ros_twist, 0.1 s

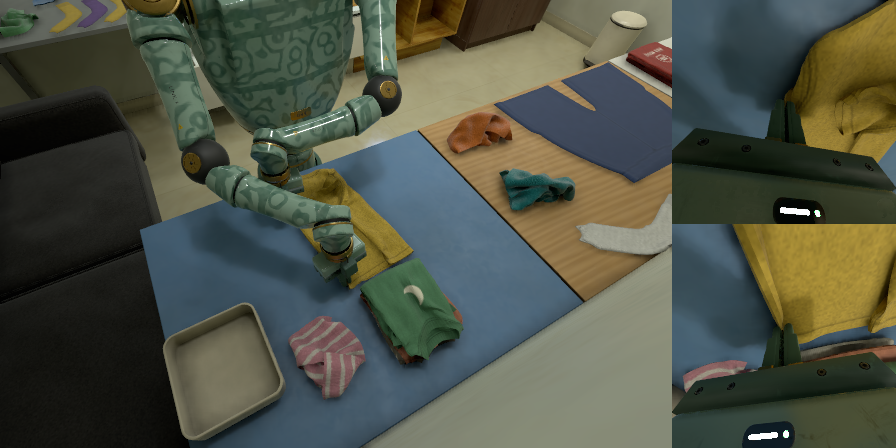R 554 -86 15, 17 9 -98, -12 99 7, 3. L 313 -134 28, 15 0 -99, 13 99 2, 2. Base. Camera 829 -277 746, -48 28 -83, 48 88 2

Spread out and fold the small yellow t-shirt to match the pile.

right_twist: {linear: {x: 0.000, y: 0.000, z: 0.000}, angular: {x: 0.00, y: 0.00, z: 0.00}}
right_gripper: {position: 0.003}
left_twist: {linear: {x: -0.032, y: -0.061, z: 0.034}, angular: {x: -0.34, y: 0.07, z: -0.14}}
left_gripper: {position: 0.002}
cmd_vel: {linear: {x: 0.000, y: 0.000}, angular: {z: 0.00}}
